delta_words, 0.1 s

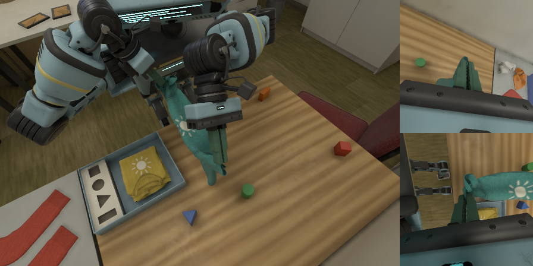R -140 379 445, 33 92 19, 60 -5 -79, 4. L 20 385 196, 10 70 -71, -83 -34 -45, 3. Base. Camera 1456, -5 83 56, 100 6 0

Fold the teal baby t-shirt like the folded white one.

R right 0 open 2 L tipaway 0 close 3 B500500500
